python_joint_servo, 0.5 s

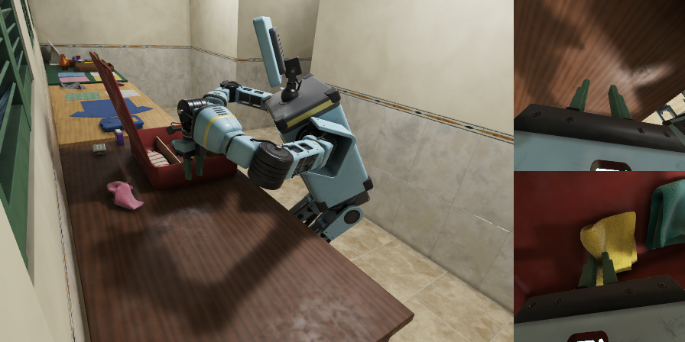R joints 129 38 -100 116 84 -94 51, 471 -193 60, 11 -23 -97, 42 -87 25, 12. L joints 135 53 -85 105 100 -104 8, 495 288 190, 2 5 -100, -70 -71 -5, 36. Torso joints 356. Base. Camera 431 1177 654, -14 -88 -45, -99 13 6
right.servo_j([2.243, 0.669, -1.751, 2.022, 1.470, -1.641, 0.896])
right.gripper.move(0.012)
left.servo_j([2.348, 0.927, -1.492, 1.826, 1.741, -1.821, 0.137])
left.gripper.move(0.036)
torso.move(0.356)
base.move(0.000, 0.000, 0.000)

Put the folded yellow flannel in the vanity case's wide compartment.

right.servo_j([2.208, 0.626, -1.794, 2.028, 1.428, -1.599, 0.955])
right.gripper.move(0.007)
left.servo_j([2.346, 0.927, -1.493, 1.826, 1.740, -1.820, 0.137])
